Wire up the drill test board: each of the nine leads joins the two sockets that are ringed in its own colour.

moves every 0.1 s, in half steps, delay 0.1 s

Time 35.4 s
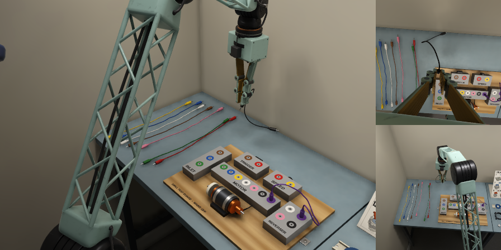C533 R547669555500600500558500418011e487542462

R568414556537494452500
R547404541530494461500
R531396528524496470500
R517386507515500481500
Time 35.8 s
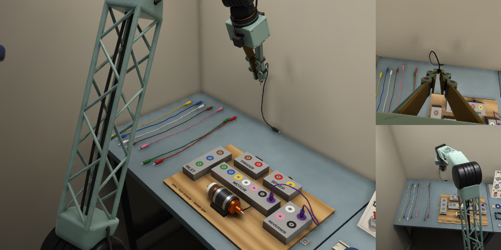C533 R562652567531592524562500421011e478533451

R513390492508502489500
R513412478505506493500
R513446470503512495500
R515488465501526496500
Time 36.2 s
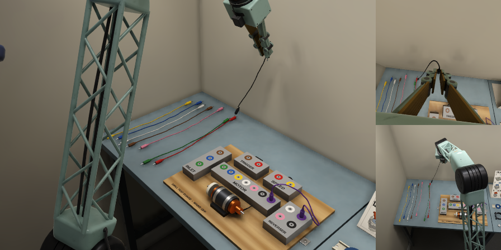C533 R565630566540586531561500421011e472527442

R513518468501542496500
R511534470499552496500
R510540462497558496500
R511548452497562496500
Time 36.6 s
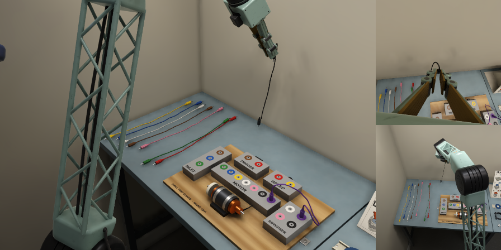C533 R567630559548585521538501408011e470526442

R509554440497564496500
R502568411497560496500
R493586378498554498500
R481596341498550498500
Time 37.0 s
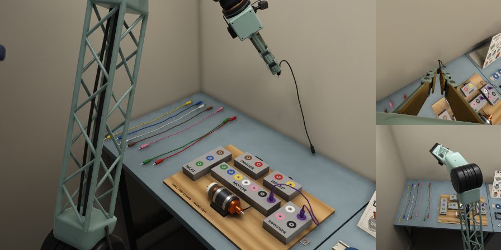C533 R569641546555584499496501400011e471529448

R468596323496548501500
R457598318494546503500
R450600326495544505500
R445600341495540505500
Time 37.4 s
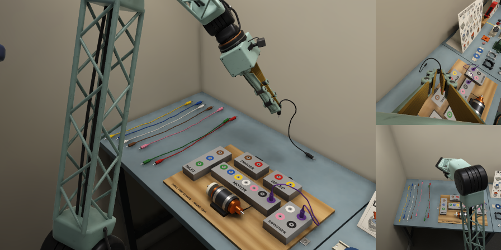C533 R563661511554583482464503407011e469526441

R443598359495538505500
R450598388494534503500
R458596415495528505500
R472586450495520505500
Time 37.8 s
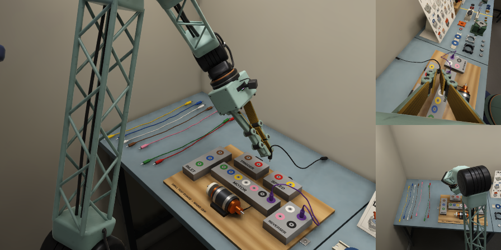C533 R552681482547583469442503418011e470525439

R484572474497514505500
R493552491498508502500
R497530496
R498512498
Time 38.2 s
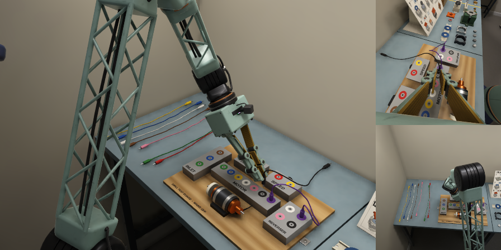C533 R548697475543582462434500425011e476531448

hold
hold
hold
hold
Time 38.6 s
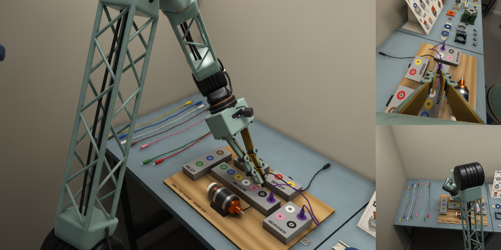C533 R548698475542583463434500425011e477531449

R500516500
R500530500
R500534500
R500526500
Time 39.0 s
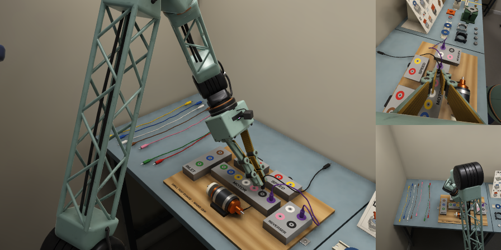C533 R548701475542582463434500425011e478533451

R500514500
R500506500502500502500
hold
hold
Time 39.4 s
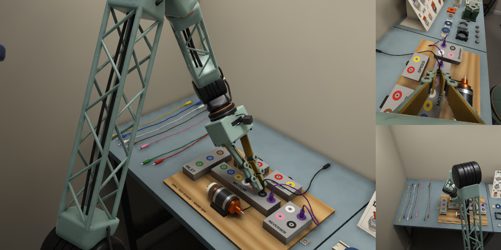C533 R548705475543582463434500425011e480534453

R500510502
R500518500
R500524500
R500524500
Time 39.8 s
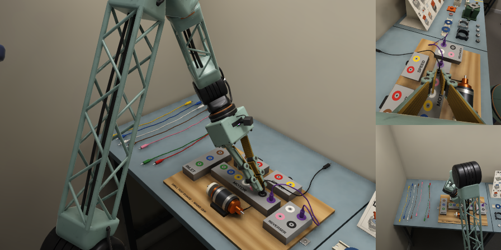C533 R548706475542582463434500425011e480535454

R498520500
hold
R500520500
hold
R500518500
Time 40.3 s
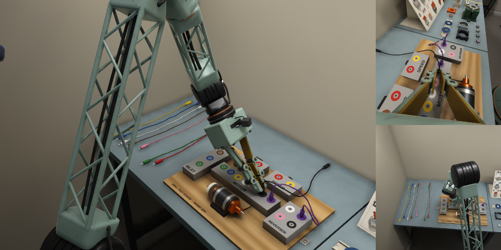C533 R548707475544581462434500425011e481536456

R500508500
R500498500
R500496500
hold
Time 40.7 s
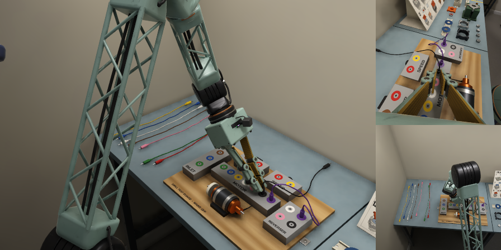C533 R548707475542582463434500425011e481535455

hold
R498496500498500498519
hold
hold
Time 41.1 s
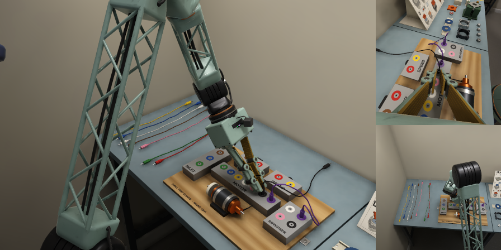C533 R548707475542583463434500425011e481535454

R500500500
R498500502
R486484512502496500500
R471466525506494499500
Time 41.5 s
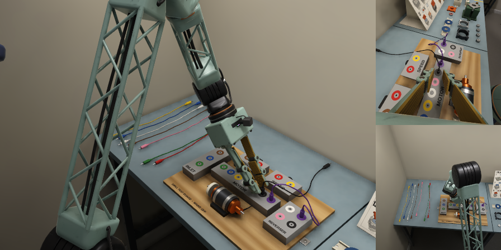C533 R548706475542583463434500425031e480535454

R460440541514496502500
R461426551522502509500
R473420549531514519500
R493428546537526529500
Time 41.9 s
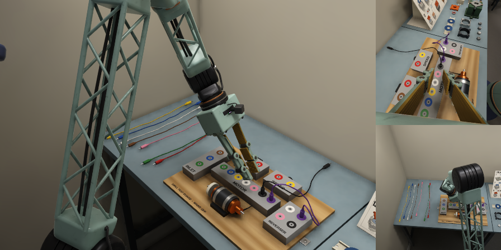C533 R541695482542586471436506424031e471528445

R515442542540530534500
R527456542542528534500
R540472538542528534500
R544482536543526532500
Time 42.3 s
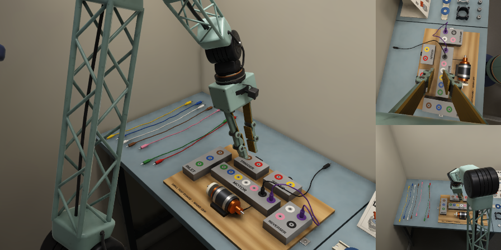C533 R542682492520598490421510440031e471522429

R548494535543524530500
R547502531543524528500
R548510533544524523500
R543516532544524519500
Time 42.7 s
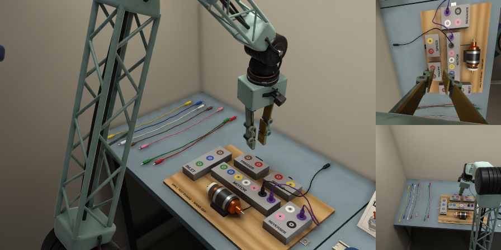C533 R551680499499599517410506458031e482523423

R539520532541524516500
R540528536539524514500
R537532541536524511500
R533540543534524509500
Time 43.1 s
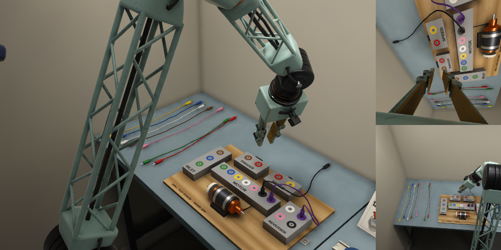C533 R559684506491590544403503475031e494527421

R527550542529522506500
R522556539523520504500
R515554528515516504500
R508546515509510503500
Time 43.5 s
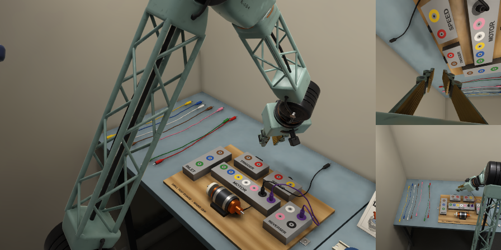C533 R564693515495579561401501490031e507534425

R503526504
R502512502
R500502500500502500500
hold
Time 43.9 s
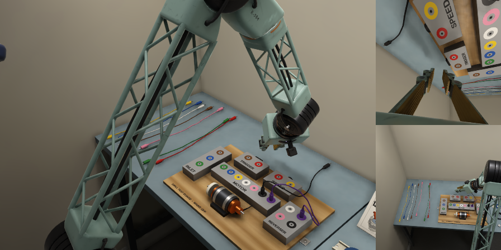C533 R565700517496577564400500494031e512537428

hold
hold
R526500488502510500500
R553500476502524500500
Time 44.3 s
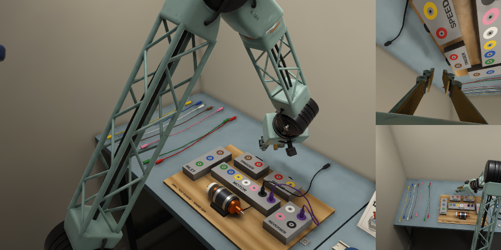C533 R566700517497577564400500495031e511537428

R574496466504538497500
R581492463503550495500
R583492461503554495500
R579494463501554496500
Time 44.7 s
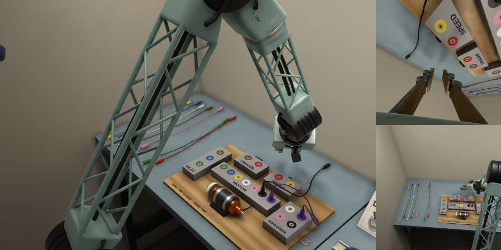C533 R581699510516575565403500524031e512537425

R579500463498552498500
R587510462496554501500
R584522467496548501500
R561534476494534503500
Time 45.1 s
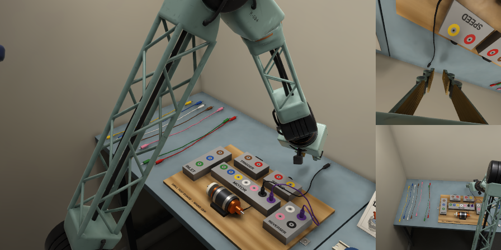C533 R598700502537575555418499557031e511536425

R536528484496518501500
R517514493
R506502499498504498500
hold
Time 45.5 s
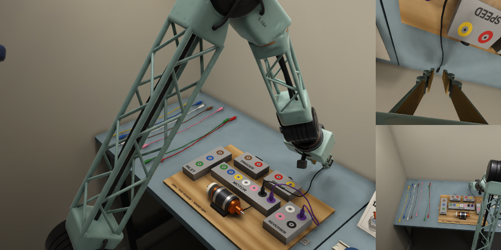C533 R605705499542576549424499565031e516539427

hold
hold
hold
R512508514510500496500
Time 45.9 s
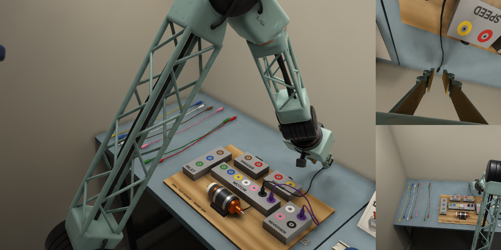C533 R605705500542577548425500566031e515539428

R523516531519500491500
R531528540526500484500
R531532540529502477500
R532544535524504474500
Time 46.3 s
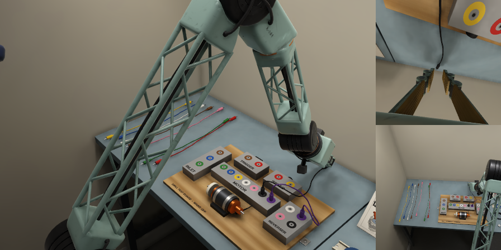C533 R609708506548567557425497566031e522544431

R527552532517504477500
R518544522510502484500
R510534511503500493500
R503516504
